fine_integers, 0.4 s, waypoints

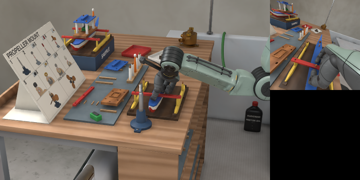R 553 70 55, 32 3 -95, 8 -100 -1, 16, tips 22 31 128, 23 79 130, 8 52 86, -13 48 77. Base. Camera -31 1499 804, 39 -82 -42, -91 -42 -1
55350,7036,5547,-30750,-1191,-5117,1585,2210,3073,12846,2312,7929,13023,813,5207,8577,-1329,4832,7656,0,0,0

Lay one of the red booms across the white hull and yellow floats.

55326,7042,6589,-30757,-1191,-5112,983,2303,3487,12753,2410,7535,12932,814,5204,8502,-1332,4861,7504,16,0,1
